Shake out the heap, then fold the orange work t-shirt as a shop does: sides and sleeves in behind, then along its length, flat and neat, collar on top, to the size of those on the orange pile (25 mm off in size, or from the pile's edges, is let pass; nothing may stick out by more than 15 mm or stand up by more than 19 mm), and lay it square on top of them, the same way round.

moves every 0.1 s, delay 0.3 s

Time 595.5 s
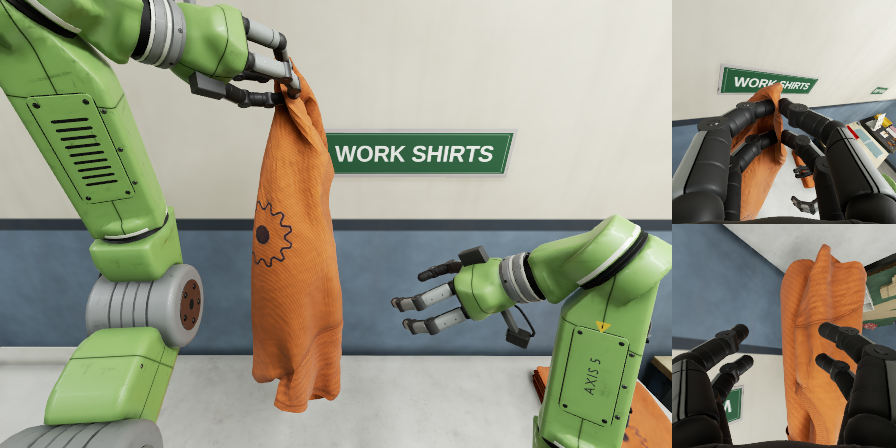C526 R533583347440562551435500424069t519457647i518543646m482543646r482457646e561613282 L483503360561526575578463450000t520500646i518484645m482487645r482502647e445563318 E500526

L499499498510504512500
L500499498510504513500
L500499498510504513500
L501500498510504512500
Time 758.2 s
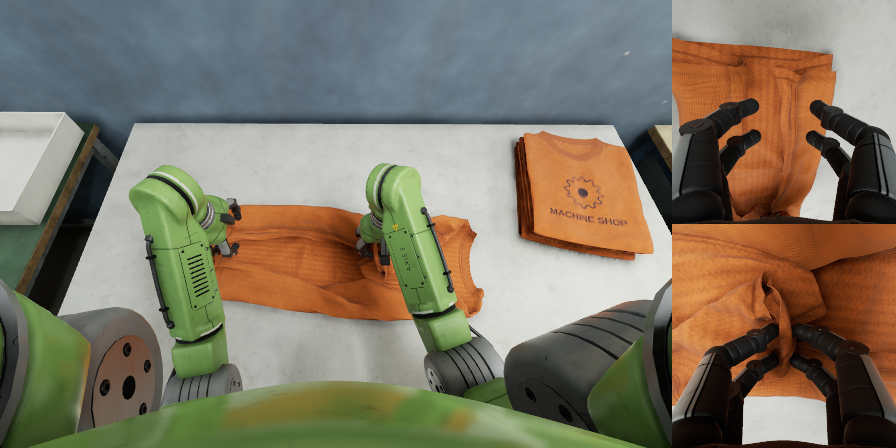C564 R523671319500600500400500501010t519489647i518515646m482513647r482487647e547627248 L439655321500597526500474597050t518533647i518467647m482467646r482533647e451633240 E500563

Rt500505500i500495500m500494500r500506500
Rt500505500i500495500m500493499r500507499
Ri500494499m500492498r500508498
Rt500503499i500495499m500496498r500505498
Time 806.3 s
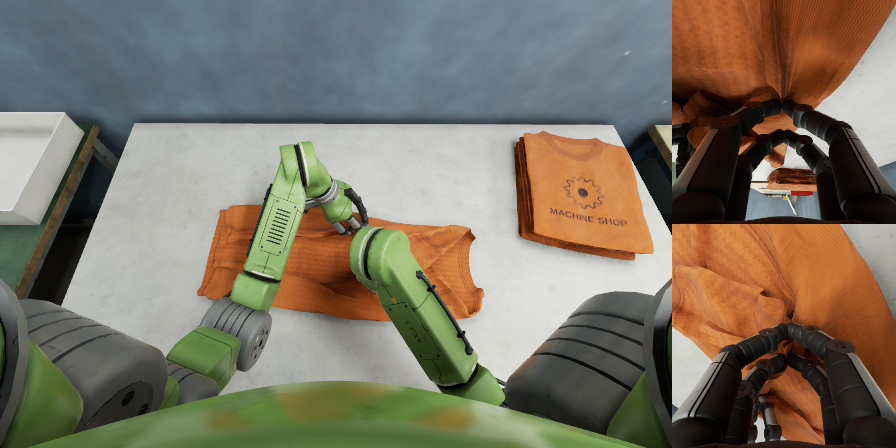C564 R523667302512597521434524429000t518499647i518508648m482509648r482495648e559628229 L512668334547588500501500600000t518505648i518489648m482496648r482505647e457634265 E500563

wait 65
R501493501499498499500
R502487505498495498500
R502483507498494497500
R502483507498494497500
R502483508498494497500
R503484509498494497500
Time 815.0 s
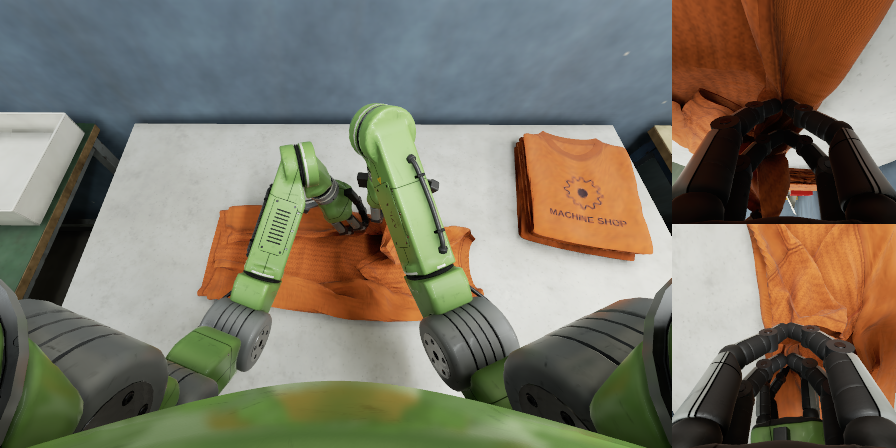C564 R528645330520598503478508403000t518499647i518508648m482509648r482496648e542608259 L512668334547588500500500600000t519505648i518490648m482496648r482505647e458634264 E500563

R501495517498495500500
R501495516498495500500
R501496510
R500496504
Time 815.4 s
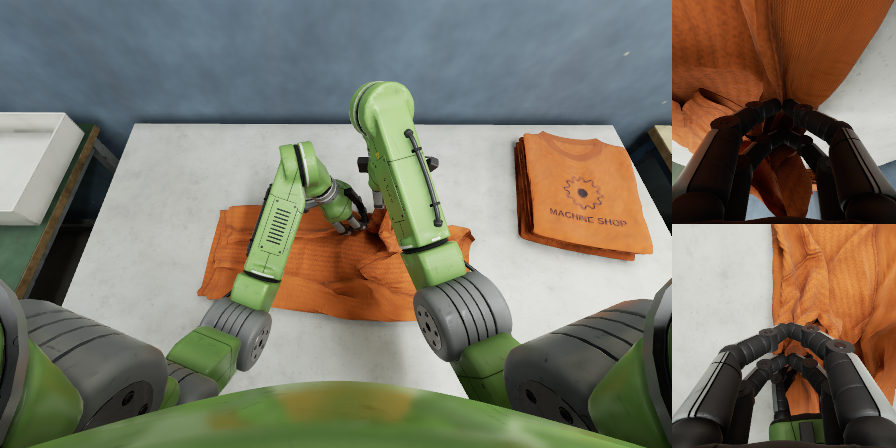C564 R529644337521598501486504401000t518499647i518508648m482510648r482496648e540605267 L512668334547588500500500600000t519505648i518490648m482496648r482505647e458634264 E500563

hold
hold
Rm500452462
hold
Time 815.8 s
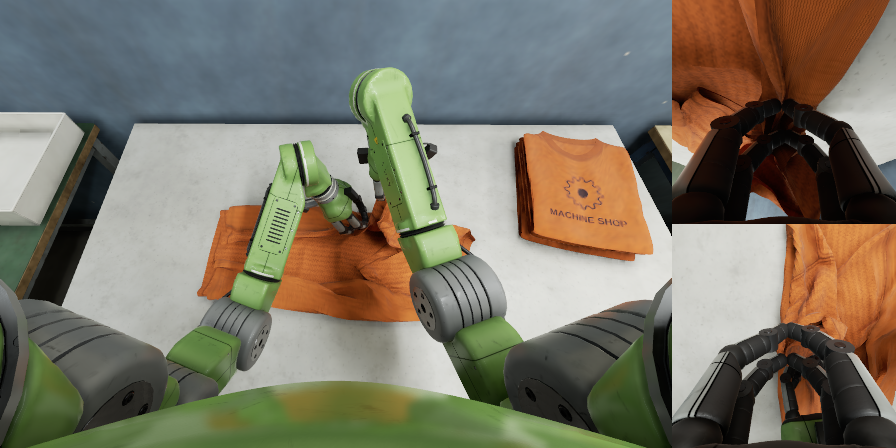C564 R529643342521598499491501400000t518499647i518508648m482510648r482496648e539603272 L512668334548588500500500600000t519505648i518490648m482497647r482506647e458634264 E500563

hold
hold
hold
hold
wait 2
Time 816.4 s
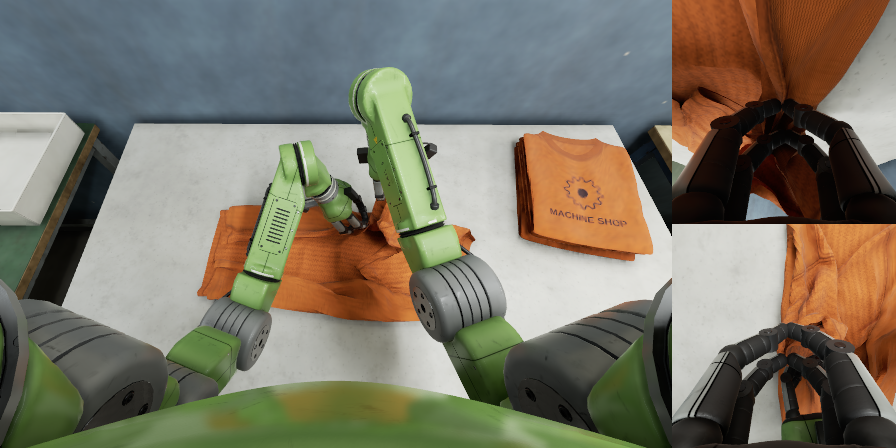C564 R529643342521598499491501400000t518499647i518508648m482510648r482497648e539603272 L512667334548588500500500600000t519505648i518490648m482497647r482506647e458634264 E500563

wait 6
Lt500466476i500549462m500543463r500456464
Rr500545461 Lt500476484i500538475m500532476r500467476
Lt500498495i500513492m500505493r500492493
Lt500514499i500492498m500484500r500512499
Lt500516500i500488499m500479501r500513500
R500498499500500501500 Lt500515501i500484501m500477503
Lt500505500i500492500m500483501
Li500498500m500488500
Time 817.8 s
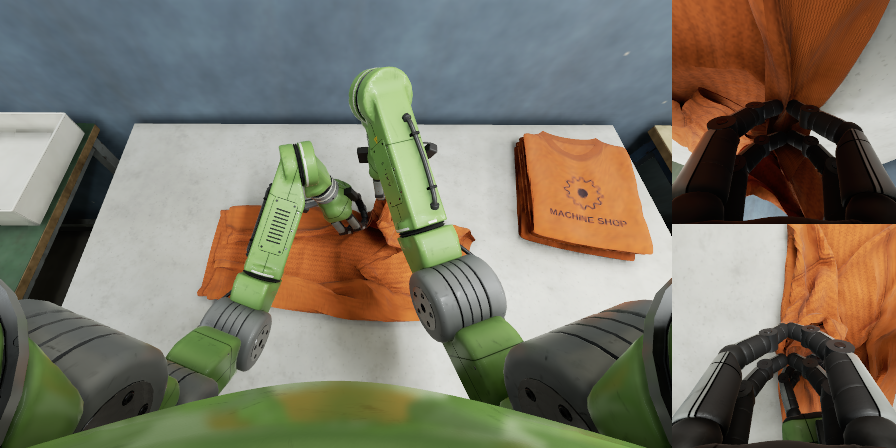C564 R529643342521598500491502400000t518499647i518508648m482510648r482497648e539603272 L512668334547588500500500600008t519513646i518489646m482493645r482512646e458634264 E500563

Li500501500
Lt500497499i500505499m500503499r500494498
Lt500492497i500512496m500514497r500486495
Lt500488495i500518493m500521494r500480492
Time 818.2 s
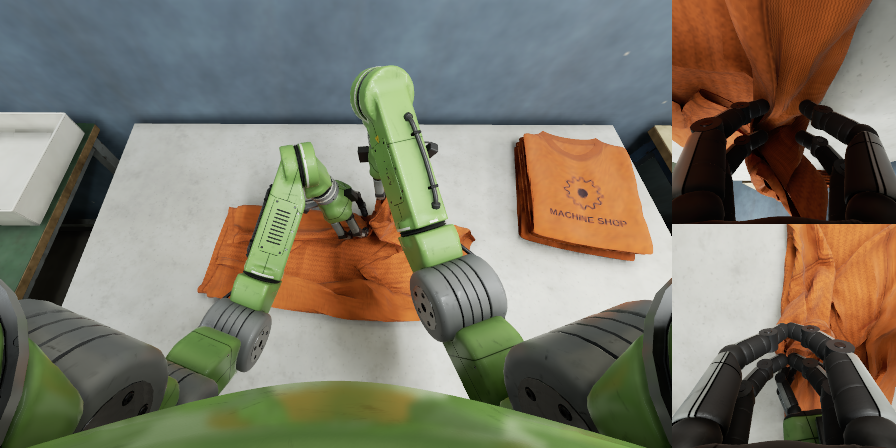C564 R529643342520598500491501400000t518499647i518508648m482510649r482497648e539603272 L512668334547588500500500600028t519522646i518478646m482474646r482521647e457635264 E500563

Lt500490496i500515494m500517495r500485494
Lt500507503i500490503m500492504r500513504
Lt500511505i500485506
Lt500510504i500486505
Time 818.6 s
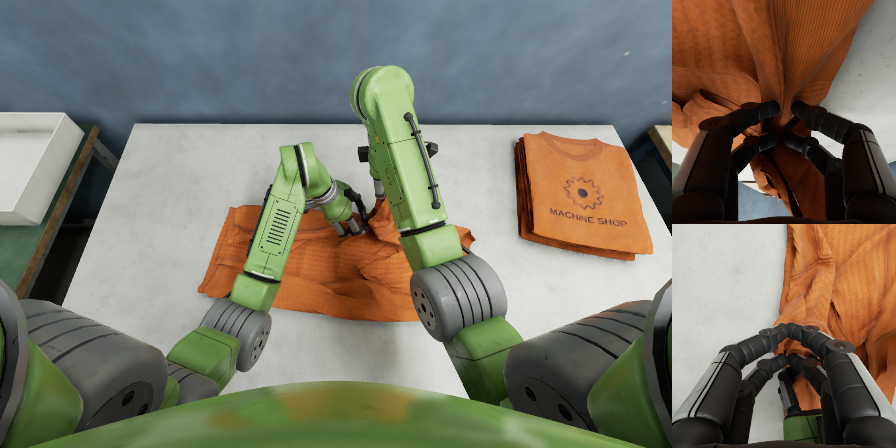C564 R529643342520598500491502400000t518499647i518508648m482510648r482497648e539603272 L512668334547588500500500600004t519512642i518492642m482490641r482505641e458635264 E500563

L497497499t500506501i500492502m500491502r500509502e500505503
L489492498t500507500i500492500m500488501r500509501e498505502
L482488497m500487501e496501500
L480485497m500490500e495496497
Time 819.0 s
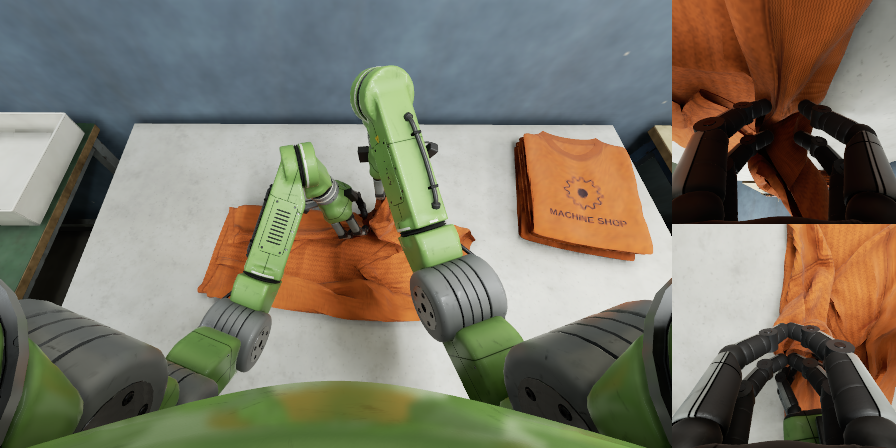C564 R529643342520598500491501400000t518499647i518508648m482510648r482497648e539603272 L512668334547588500501500600027t519522647i518479647m482481646r482520646e458634264 E500563

L479487495500499500500t500503500i500497500m500497500r500503500
L478489492501496500500t500505500i500495500m500498500r500506500
L477491489501494501500i500495500
L476491488501494501500
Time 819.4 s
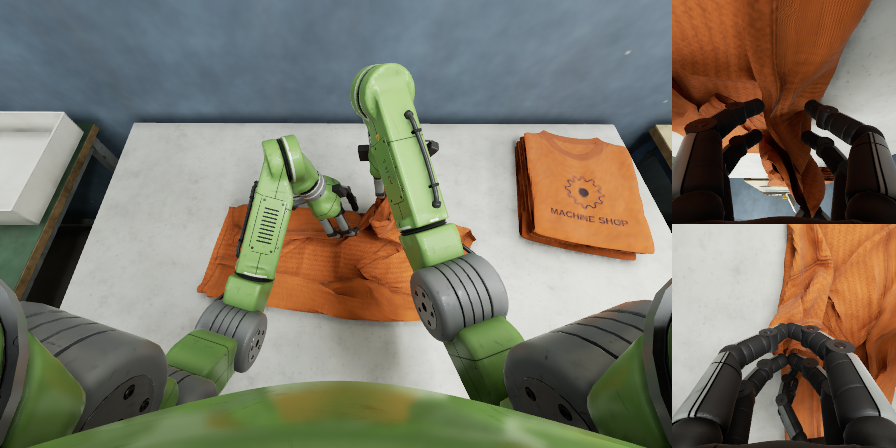C564 R529642342520598500491501400000t518499647i518508648m482510648r482497648e539603272 L505663333548588500500499600040t519528647i518472647m482468647r482528647e456635263 E500563

L476491487501494500500
L477492487501494500500
L477492488501494501500
L476492488501494501500
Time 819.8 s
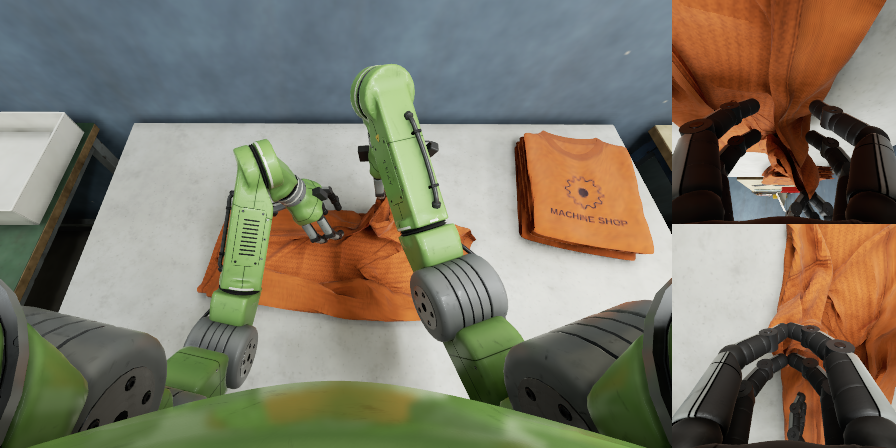C564 R529642342520598500491501400000t518499647i518508648m482510648r482497648e539603272 L495659329547588506492498600049t519533647i518467647m482467647r482533647e453635257 E500563

L481494489501495501500
L490497493
hold
L500499500500500500500
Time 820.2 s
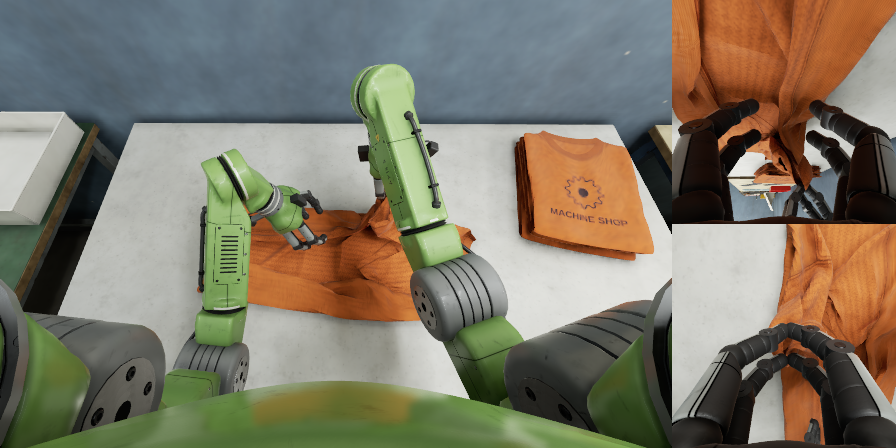C564 R529642342520598499491501400000t518499647i518508648m482510648r482497648e539603272 L485655324546588512483496598050t519533647i518467646m482467647r482533647e451635250 E500563

hold
hold
hold
hold
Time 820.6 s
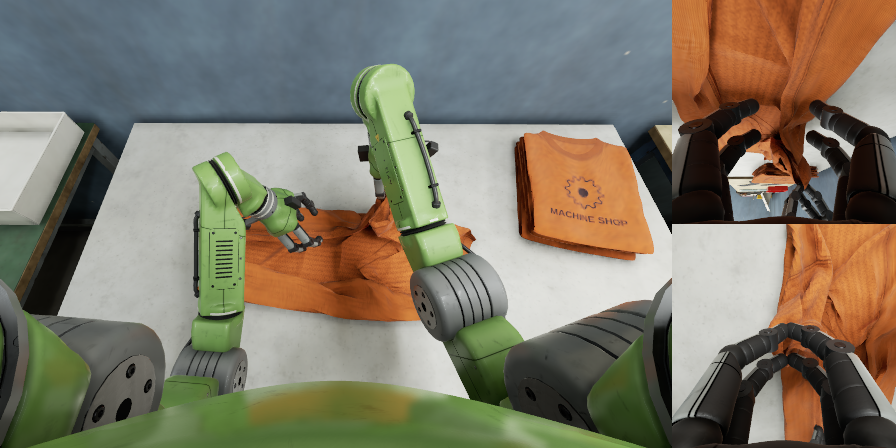C564 R529642342520598499491501400000t518499647i518508648m482510648r482497648e539603272 L484655324546588512482496598050t519533647i518467646m482467647r482533647e450635247 E500563

hold
hold
hold
hold
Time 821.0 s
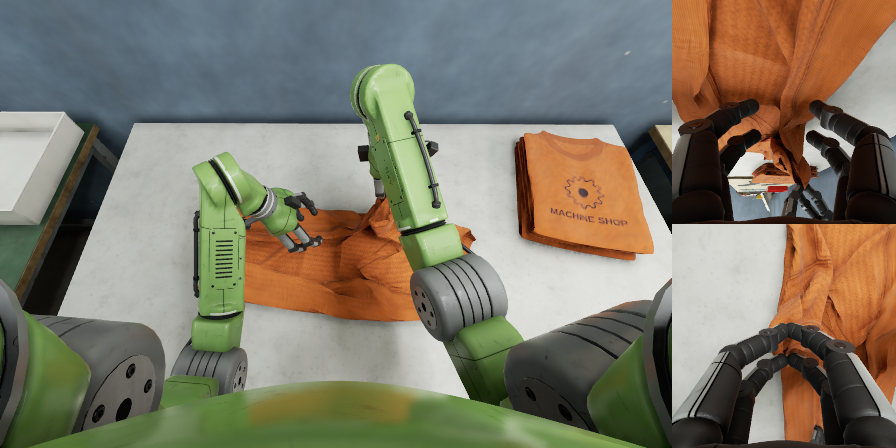C564 R529642342520598500491502400000t518499647i518508648m482510648r482497648e539603272 L484655324546588512482496598050t519533647i518467646m482467647r482533647e450635248 E500563

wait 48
R498501494502502499500
R495503488504504499500
R494504485505505499500
R495504485505505499500
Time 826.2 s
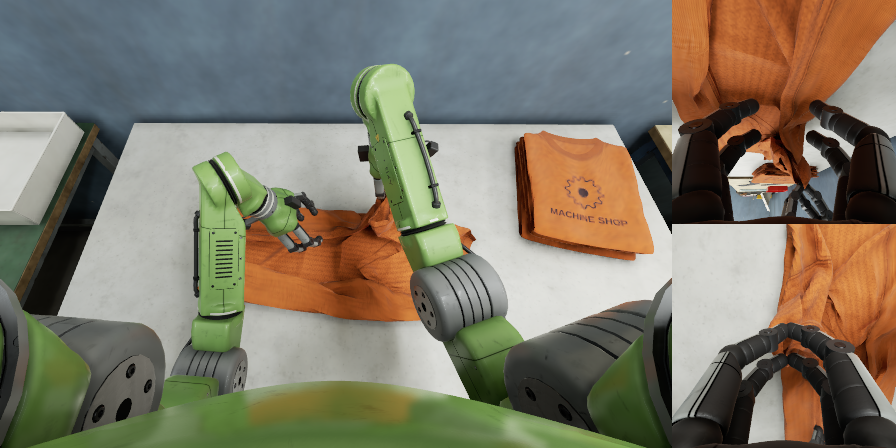C564 R529642342520598500491501400000t518499647i518508648m482510648r482497648e539603272 L484655324546588512482496598050t519533647i518467646m482467647r482533647e450635248 E500563

R495505486505505499500
R495506486505505500500
R495507486506506500500
R495508486507506500500
